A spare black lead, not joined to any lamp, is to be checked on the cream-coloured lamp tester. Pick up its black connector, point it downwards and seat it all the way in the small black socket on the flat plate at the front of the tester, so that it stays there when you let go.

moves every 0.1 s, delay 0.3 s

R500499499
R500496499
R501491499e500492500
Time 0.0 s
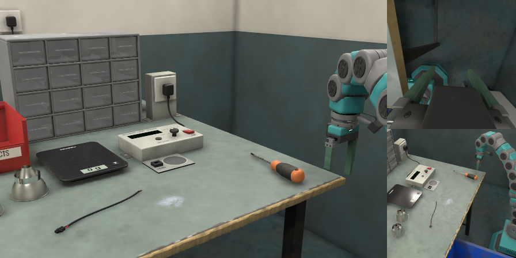C517 R598607498500600500581500559080e607544440

R501484499e500483500
R500478499e500479500
R500473500e499478500
R500474500e499478500
R501478499e501479500
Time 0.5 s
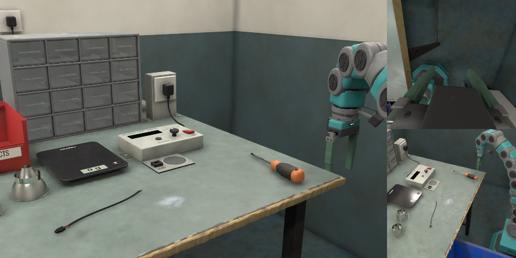C517 R598602498500600500581500559080e607540440

R500479499e501479500
R500477500e500479500
R501477500e500478500
R501479499e501479500
R500484499e501480499
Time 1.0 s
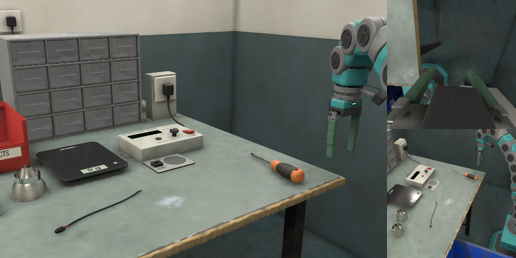C517 R598588498500600500581500559080e606528440

R500491499e500486499
R501496499
hold
hold
hold
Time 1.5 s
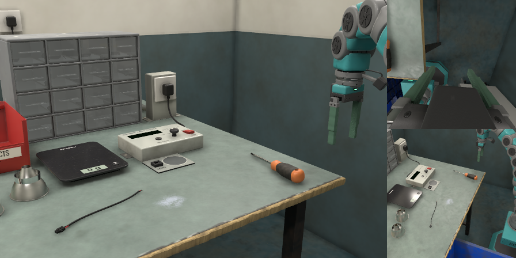C517 R598581498500600500581500559080e607517440

R496494497503502502500
R491489493506505505500
R481483488507509509500
R470481484507511511500
R460478478505513513500
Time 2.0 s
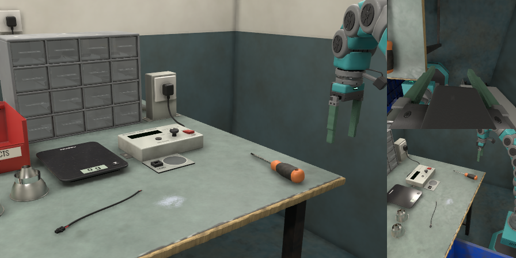C517 R597579498498600503582500557080e607516438

R452478474502514514500
R448482471497513513500
R446485470493511512500
R446489472490510511500
R445491472488509510460
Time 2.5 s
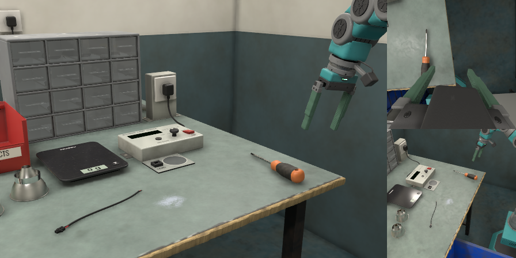C517 R576568486478597514592515537080e609510421

R445493471487509508460
R445495470486508508460
R445498470484507507500
R445499471483507506500
R445500471483507505460
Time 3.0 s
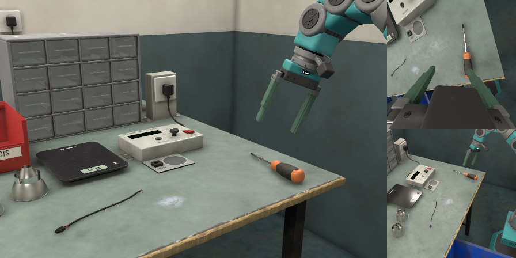C517 R546563470464593501592536514080e600509417

R446501470482506505466
R446503470481506504500
R446505471481506503500
R446506470481505503500
R447508470480505502500
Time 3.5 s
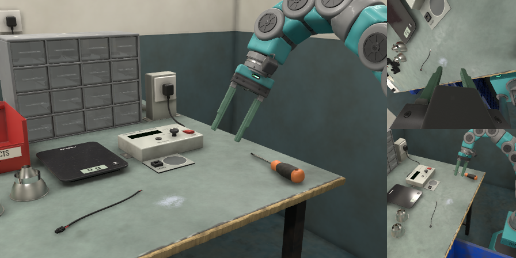C517 R515563453455586477589543488040e587512423

R448510471480505501500
R449512471480505501500
R450515471480504500500
R450517471480504499500
R451519471481504499500
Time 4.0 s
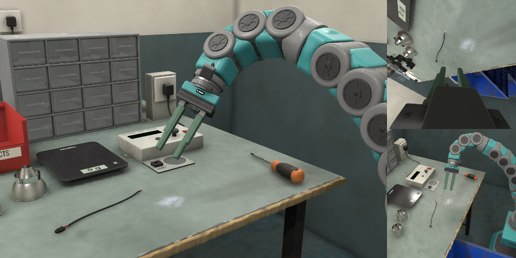C517 R486568436451573453587535465028e570521432

R453521471481504498500
R458521473483503498500
R463522477485503498500
R471519482487503498500
R479515486490502498500
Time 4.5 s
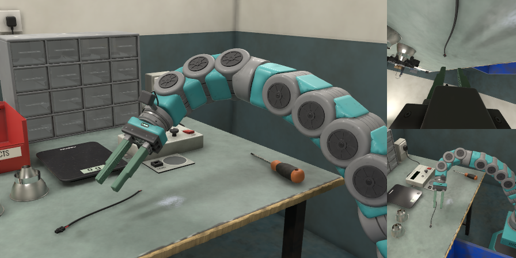C517 R459578419450554432585515449028e549536438

R486512490494502498500
R491508493496501499500
R496503497
hold
hold
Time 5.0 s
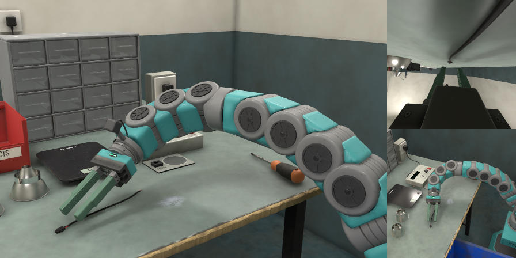C517 R446588411450543425583501445028e536547439

hold
hold
R502498500
hold
R502498500
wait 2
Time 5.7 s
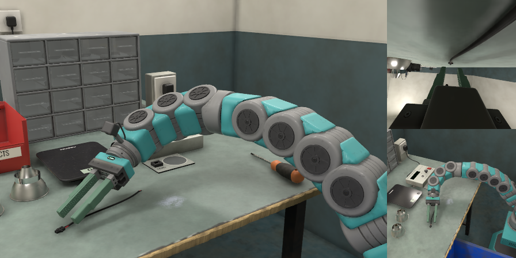C517 R445588411450542425583500445028e535549439

R500499499
R499501498500501500500
R498503498
R498503498
R498503497
R499503497500501500500
R499503498
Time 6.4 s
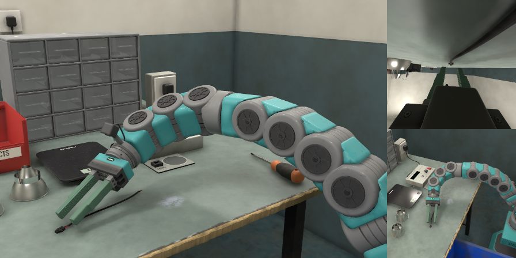C517 R444589410449543425583500444028e535549439

R500502498
R500502498
R500501499
R499501499
R499502499
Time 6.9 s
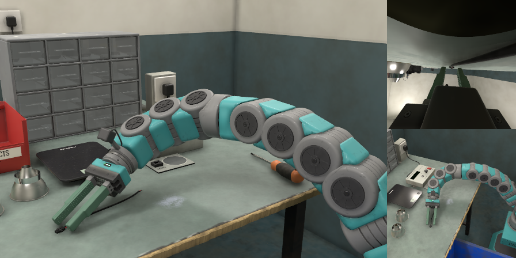C517 R443591409449543425582500443028e534549438

R499503498
R501499500
hold
hold
hold
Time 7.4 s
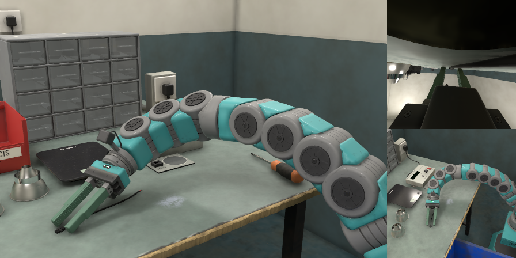C517 R443592409449542425582500443028e534550438

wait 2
R501499500500500500494
hold
R501498500
hold
R502498500500500500478
hold
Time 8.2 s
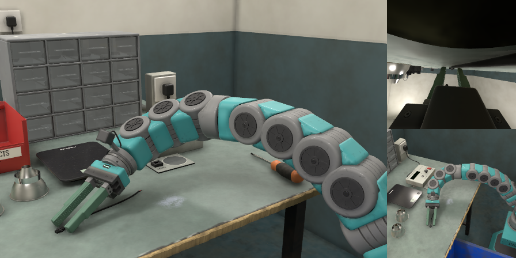C517 R442592409449542425582500443027e534550438

R501499500
hold
hold
hold
R502494501504501502500
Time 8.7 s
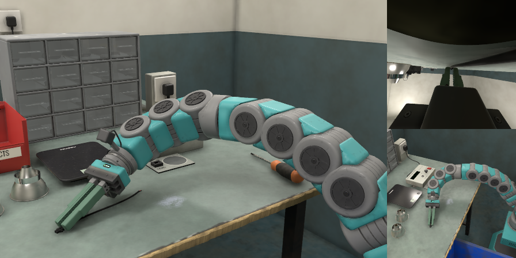C517 R443592409449543425582500443007e534550438

R503489502508502505500
R506482505514502507500
R508477510520502508500
R512470514526502509500
R515468519530501509500
R518469526532499508500
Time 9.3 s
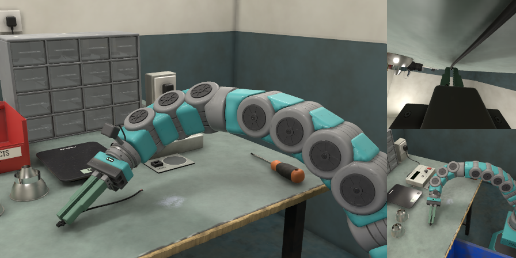C517 R443589409445546430581509442007e538543434

R521473530533498505500
R524477534533496502500
R526480538533495499500
R527487543532493495500
R528491547531491493500
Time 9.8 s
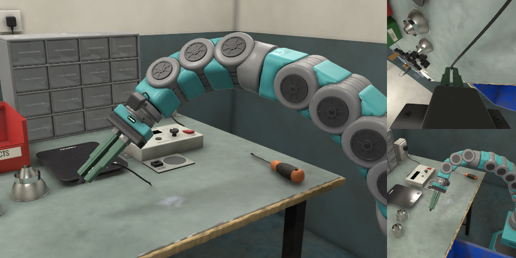C517 R451573421436566461576550458007e552526419

R528498550529490490500
R529503552528489487500
R527511554526487484500
R525518553524486483500
R520525549520486483500
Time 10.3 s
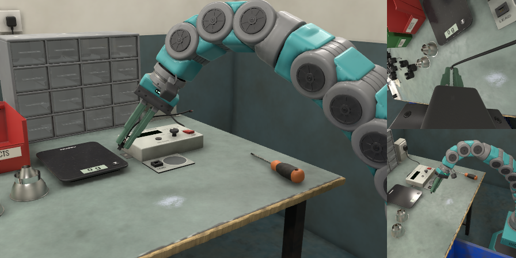C517 R467565447445583502583555510007e556520414

R516526542517487484500
R510526533513488487500
R506523523509491490500
R503517515506494493500
R501511509503495496500
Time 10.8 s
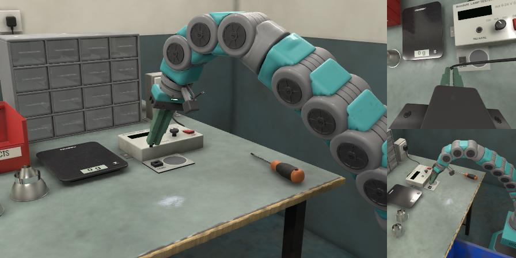C517 R478575475467590528586516549007e550526421

R502505504
R502501501501500500500
hold
hold
hold
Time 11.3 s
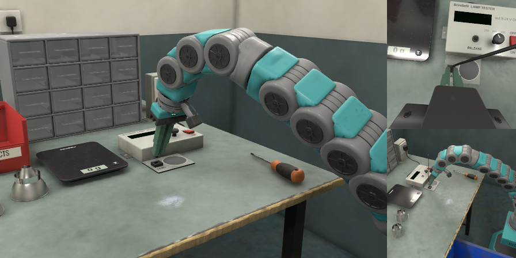C517 R479584483474591533580501560007e546531424

hold
hold
hold
hold
hold
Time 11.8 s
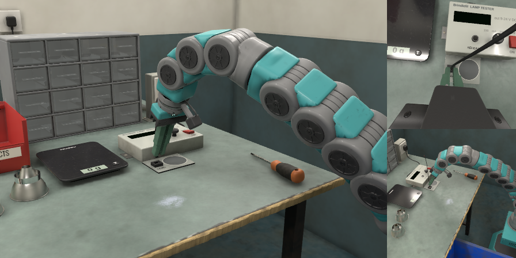C517 R480584483475590534581500559007e546531423

hold
hold
hold
hold
hold
